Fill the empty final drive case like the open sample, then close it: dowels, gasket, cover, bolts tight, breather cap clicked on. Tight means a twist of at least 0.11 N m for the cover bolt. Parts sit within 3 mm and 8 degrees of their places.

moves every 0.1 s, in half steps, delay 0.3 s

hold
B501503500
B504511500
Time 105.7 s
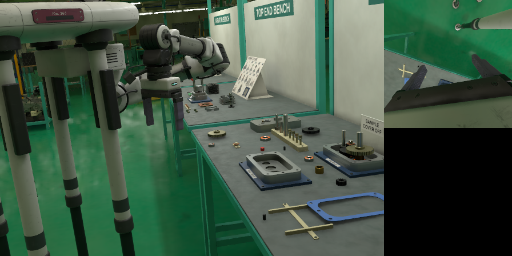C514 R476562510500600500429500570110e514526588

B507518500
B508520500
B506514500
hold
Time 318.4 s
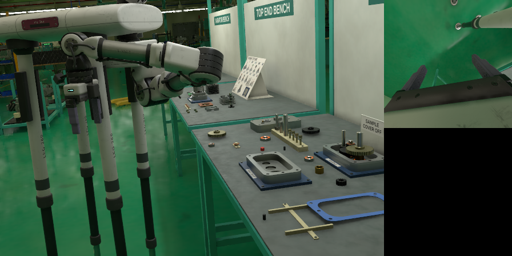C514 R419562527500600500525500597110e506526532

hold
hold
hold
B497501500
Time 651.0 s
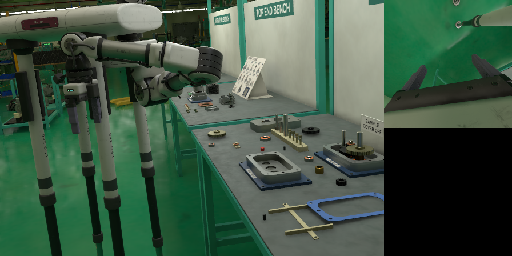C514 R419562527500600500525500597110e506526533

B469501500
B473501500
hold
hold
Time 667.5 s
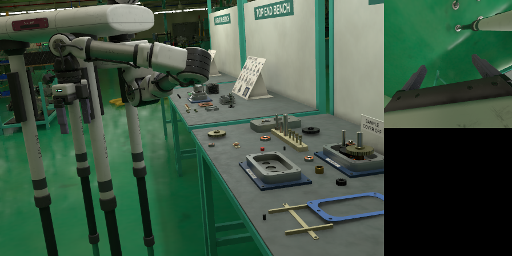C514 R413562526500600500525500597110e500526532

hold
hold
hold
hold
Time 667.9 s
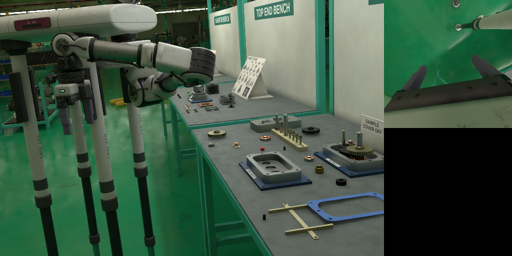C514 R414562526500600500525500597110e501526531

hold
hold
B498501500
B490506500
B481511500
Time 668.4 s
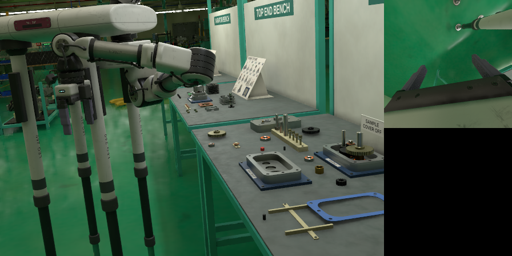C514 R414562525500600500525500597110e501526531

B478512500
B486507500
hold
hold
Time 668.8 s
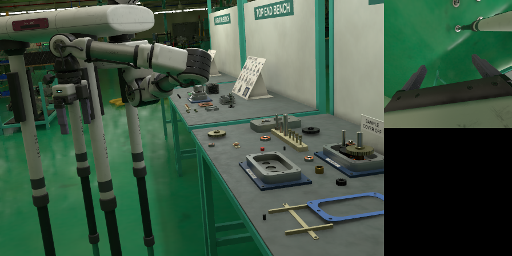C514 R409562530500600500525500597110e498526534

hold
hold
hold
hold
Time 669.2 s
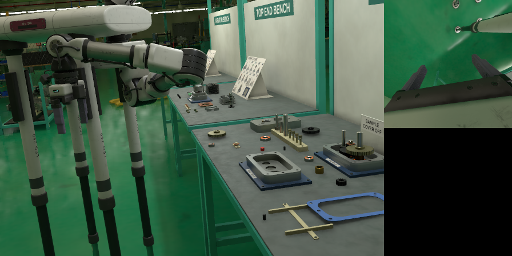C514 R408562531500600500525500597110e495526537

hold
hold
B502499500
B510495500
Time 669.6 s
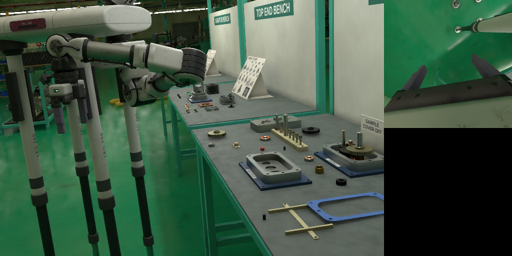C514 R408562531500600500525500597110e495526537

B519490500
B521489500
B513493500
hold
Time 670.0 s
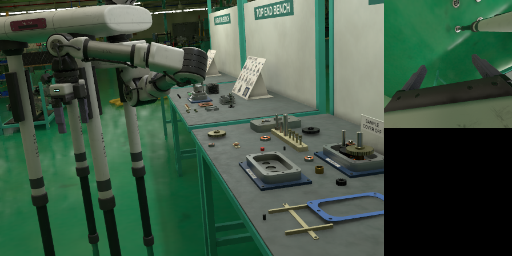C514 R409562530501600500525500597110e496526536

hold
hold
hold
hold
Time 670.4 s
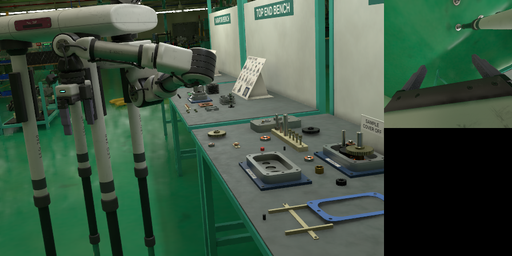C514 R414562526500600500525500597110e501526531

hold
hold
B494504500
B484509500
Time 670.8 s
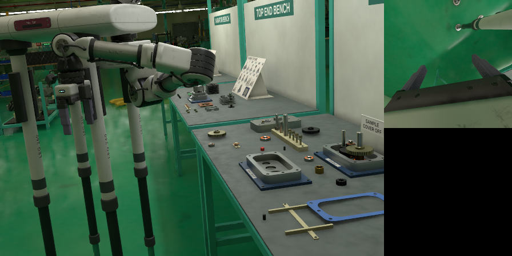C514 R413562526500600500525500597110e501526531

B478512500
B482510500
hold
hold
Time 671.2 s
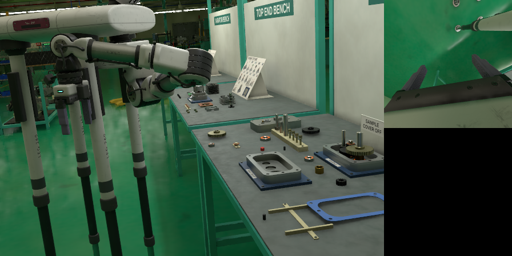C514 R410562529500600500525500597110e498526534

hold
hold
hold
hold
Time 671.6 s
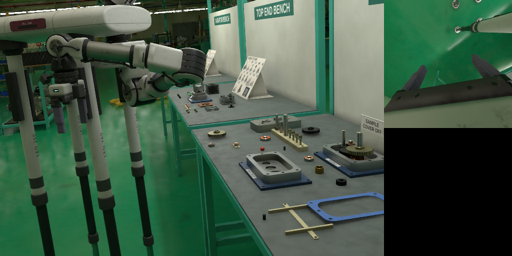C514 R408562532500600500525500597110e495526537

hold
hold
hold
B506497500
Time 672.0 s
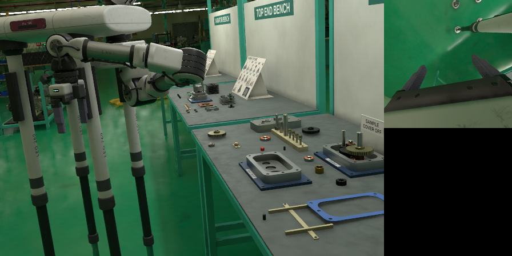C514 R407562532500600500525500597110e495526537

B516492500
B523489500
B520491500
hold
hold
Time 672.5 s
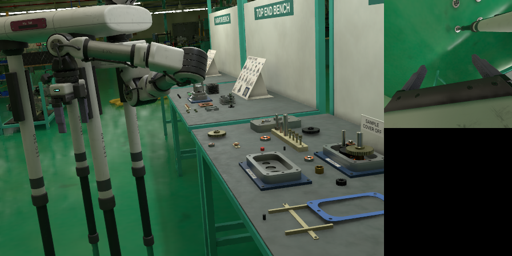C514 R411562529501600500525500597110e499526533

hold
hold
hold
hold
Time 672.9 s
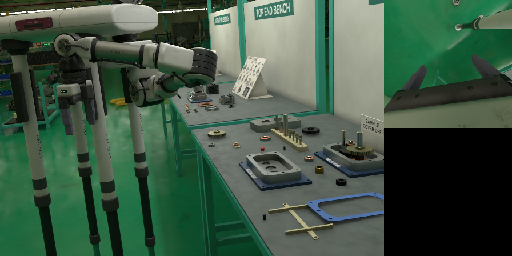C514 R414562526500600500525500597110e502526531

hold
hold
hold
B495502500
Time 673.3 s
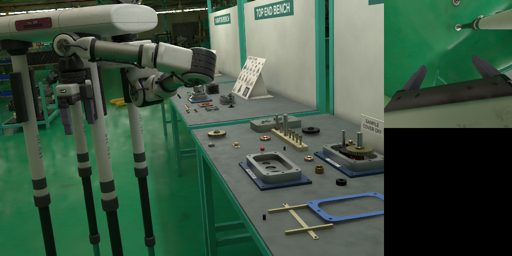C514 R414562526500600500525500597110e501526532

B486506500
B479509500
B482508500
hold
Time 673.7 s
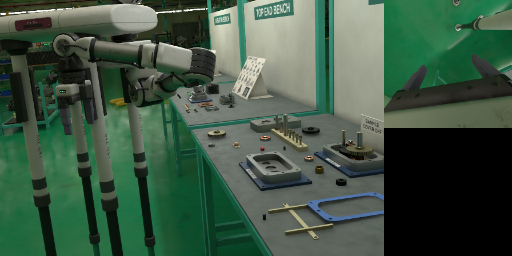C514 R412562527500600500525500597110e499526533

hold
hold
hold
hold
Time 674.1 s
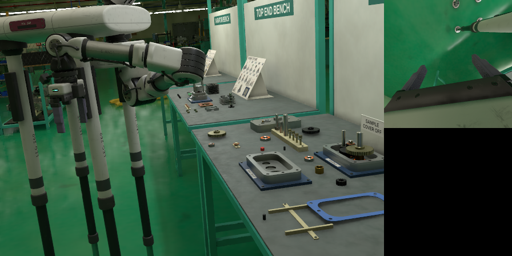C514 R408562531500600500525500597110e495526537

hold
hold
B503499500
B511495500
